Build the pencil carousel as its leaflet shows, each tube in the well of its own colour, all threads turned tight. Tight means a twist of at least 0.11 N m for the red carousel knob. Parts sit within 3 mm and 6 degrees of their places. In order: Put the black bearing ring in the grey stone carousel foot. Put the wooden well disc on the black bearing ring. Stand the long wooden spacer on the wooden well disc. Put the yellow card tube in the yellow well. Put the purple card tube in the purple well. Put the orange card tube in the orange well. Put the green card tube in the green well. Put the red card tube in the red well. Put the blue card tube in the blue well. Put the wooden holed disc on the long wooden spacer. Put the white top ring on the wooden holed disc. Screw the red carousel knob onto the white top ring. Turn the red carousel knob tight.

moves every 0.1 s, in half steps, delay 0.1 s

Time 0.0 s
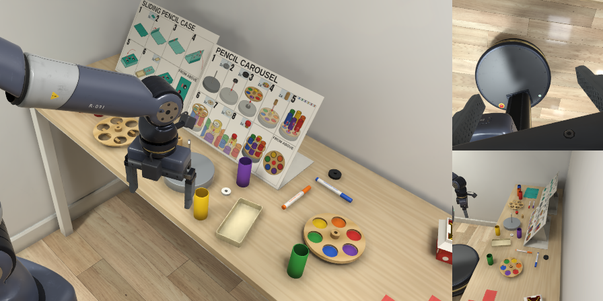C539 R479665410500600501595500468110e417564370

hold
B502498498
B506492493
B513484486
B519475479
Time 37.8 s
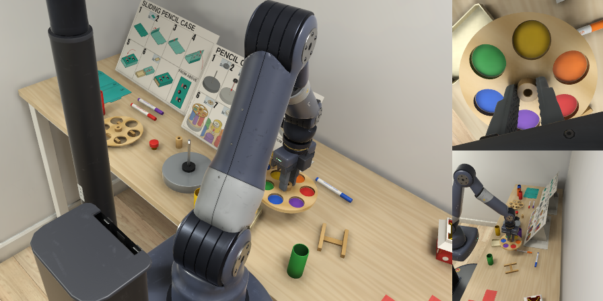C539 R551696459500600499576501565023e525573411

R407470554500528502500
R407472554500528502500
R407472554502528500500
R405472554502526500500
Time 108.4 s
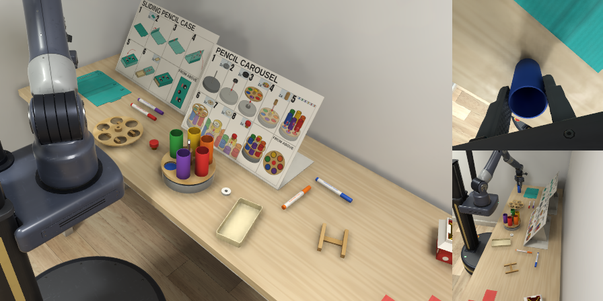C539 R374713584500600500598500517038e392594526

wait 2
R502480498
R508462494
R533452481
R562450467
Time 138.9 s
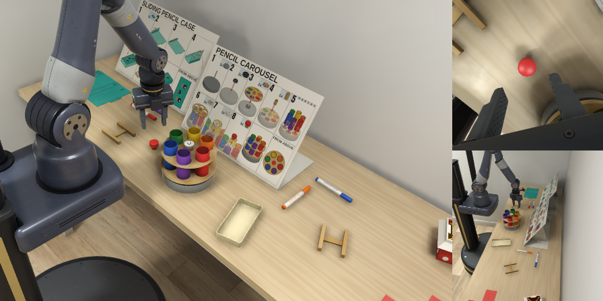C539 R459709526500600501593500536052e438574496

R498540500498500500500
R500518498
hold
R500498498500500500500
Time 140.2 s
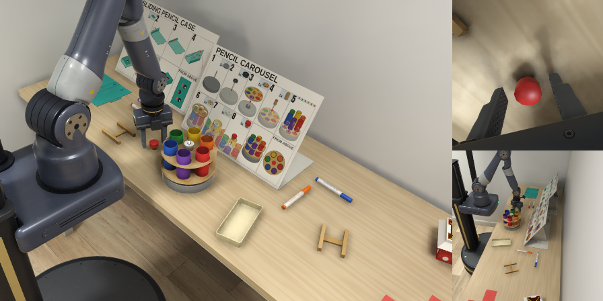C539 R459724526500600500593500537052e446583508

R500500498500500500472
hold
hold
hold
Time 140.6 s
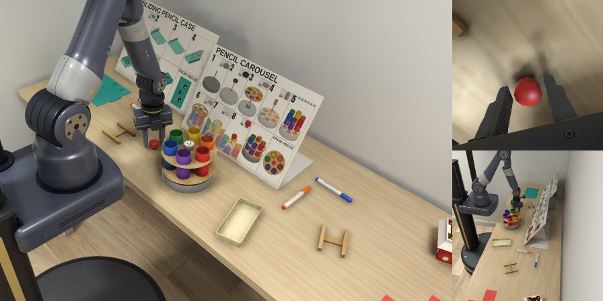C539 R459724526500600500593500537035e446584508

hold
hold
hold
R500498498500500500494
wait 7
R500500498
hold
hold
hold
R502478498
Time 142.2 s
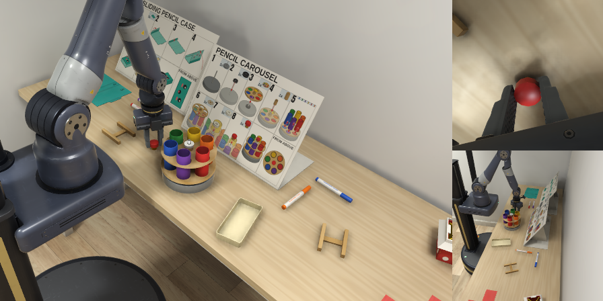C539 R459724526500600500593500537029e446584508

R502452496
R502422494
R506400490
R517390483500498500500
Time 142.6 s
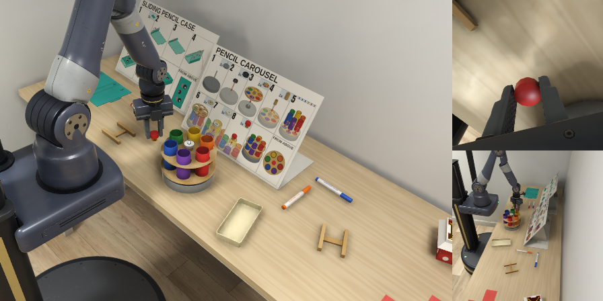C539 R459712525500600500593500537029e442577500

R525396473
R540406460500498500500
R554420446498496500500
R569446433498496500500
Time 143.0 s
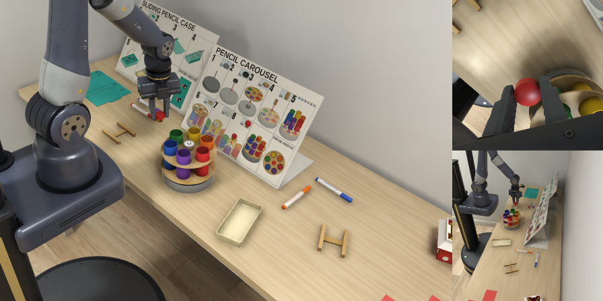C539 R466690518500600501592500539029e431567480

R577468425498496500500
R577488425500496500500
R567502433500496500500
R546516454
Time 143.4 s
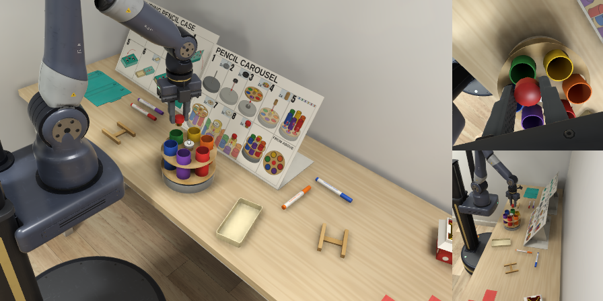C539 R482684503500600501591500541029e431565471

R523524477
R508520492
hold
hold
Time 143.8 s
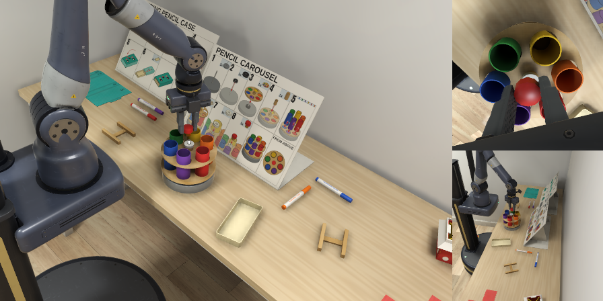C539 R487688498500600500591500542029e436566472

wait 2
R500500498
R502500496
R504502492
R504502490
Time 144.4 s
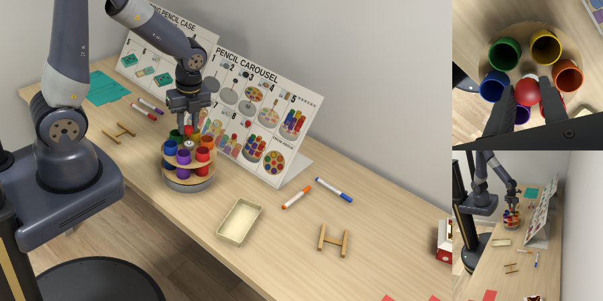C539 R487688498500600500591500542029e436566472

R504502490498498500500
R504502490
R504504490500500500500
R502506494
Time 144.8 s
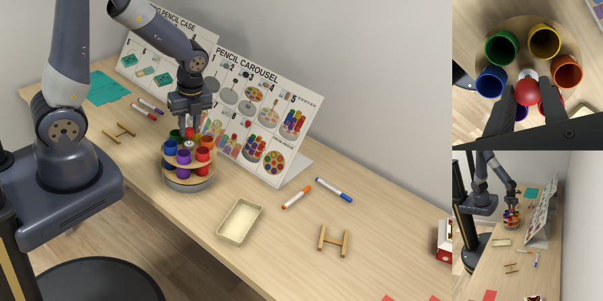C539 R488688496500600499590500543029e437567472

R500508498
R500510498
R500510498
R500510500
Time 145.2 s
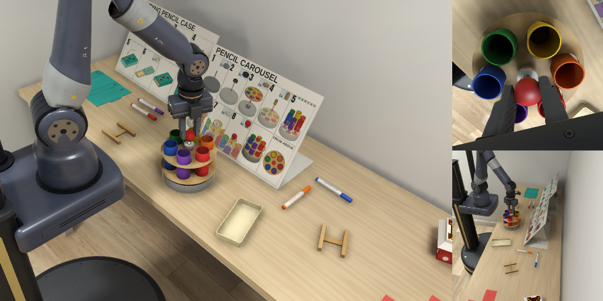C539 R488690495500600500591500542029e439567472

R500498500
hold
hold
R500500498
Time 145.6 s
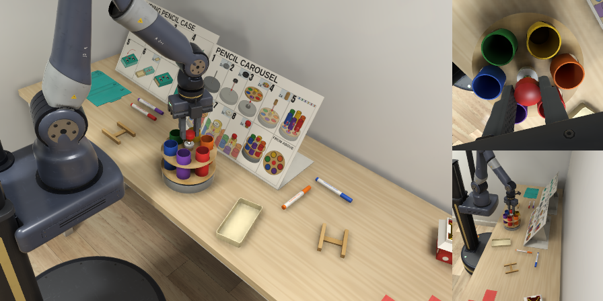C539 R488690495500600500591500542029e439567472

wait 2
R498500500
R498504500
R498506500
R500508500
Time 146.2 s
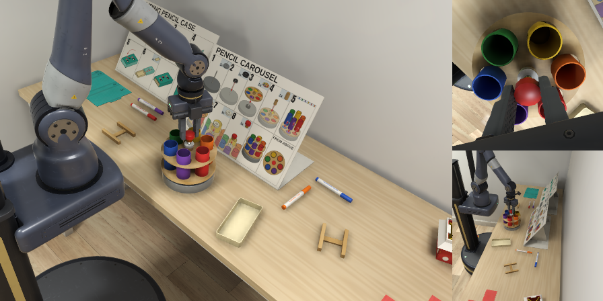C539 R488691495500600499591500542029e439567472

R500506500
hold
hold
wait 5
R500500500500544500500
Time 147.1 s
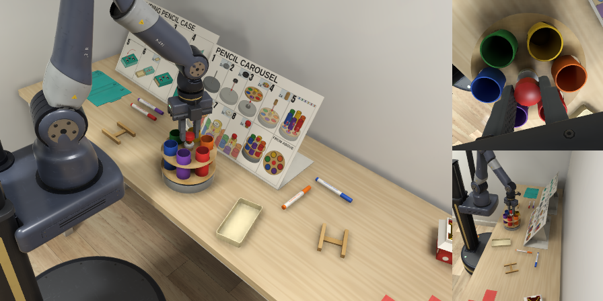C539 R488692496500600500591500542029e440567473

R500500500500590498500
R500500500500608498500
R500500500500602498500
R500500500500578500500
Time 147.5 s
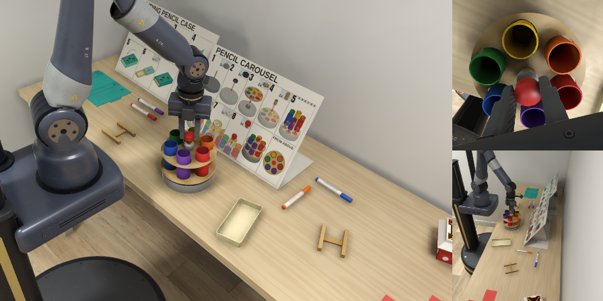C539 R488692496500600500598500482029e440567473

R498500500500552500500
R498500500500538498500
R498500500500536500500
R498500500498534500500
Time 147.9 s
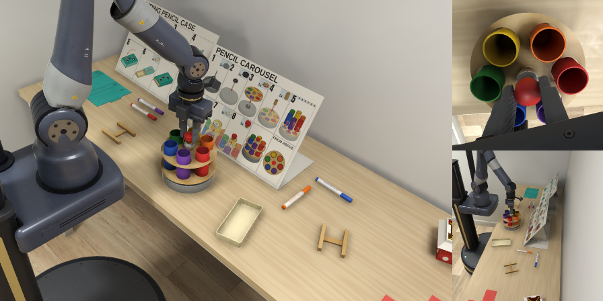C539 R488692496500600500584500445029e440567473

R498500500498540500500
R498500500500566500500
R498500500500592498500
R498500500500604498500
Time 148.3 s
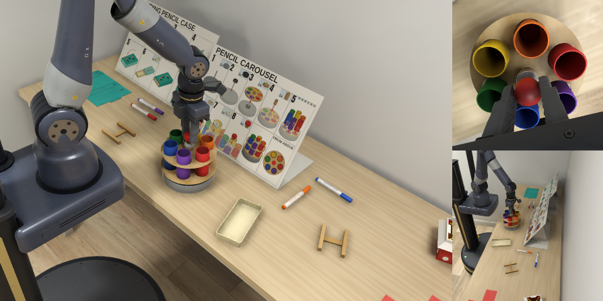C539 R488692496500600500554500416029e440568473

R498500500500602498500
R498500500498576500500
R498500500498550500500
R498500500500540500500
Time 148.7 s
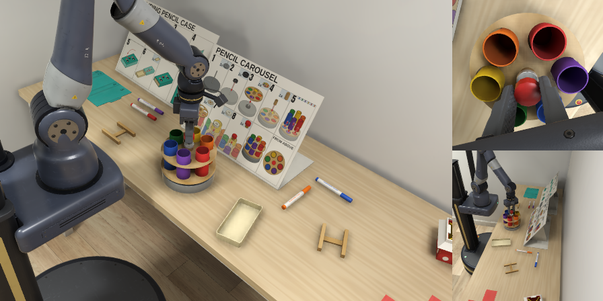C539 R488692495500600500492500400029e440568473

R498500500500536500500
R498500500500534500500
R498500500500540500500
R498500500500566500500
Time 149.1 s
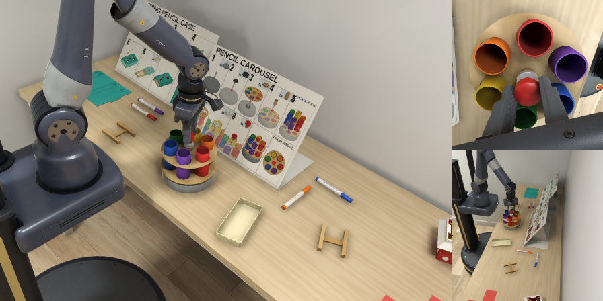C539 R488692495500600500465500406029e440568473

R498500500498588500500
R498500500498574500500
R498500502500550500500
R498500502500538500500
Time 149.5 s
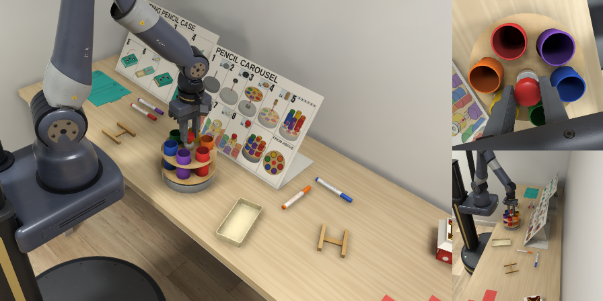C539 R488692495500600500422499437029e440568473

R498500502500536500500
R498500502500534500500
R498500502500536500500
R498500502500536500500
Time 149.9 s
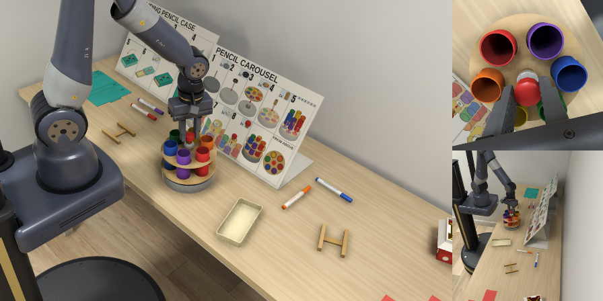C539 R488692495500600500408499460029e440568473

R498500502500536500500
R498500502500534500500
R498500502500534500500
R498500502500536500500
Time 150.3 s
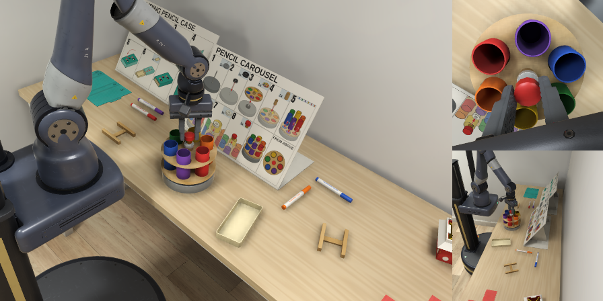C539 R488692495500600500401499486029e440568473

R498500502500542500500
R500500502500564498500
R500500502500586498500
R500500502500574498500
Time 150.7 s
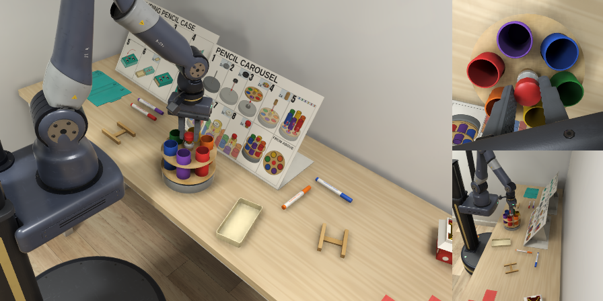C539 R488692495500600500404500527029e440568473

R500500502500552500500
R500500502500538500500
R500500502500536498500
R500500502500536498500
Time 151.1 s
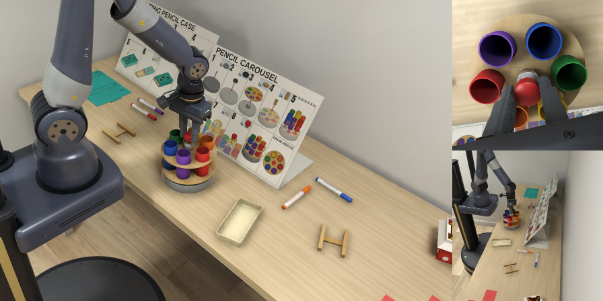C539 R488692495500600500421500562029e440568473

R500500502500532500510
R500500500500520500509
hold
R500498500
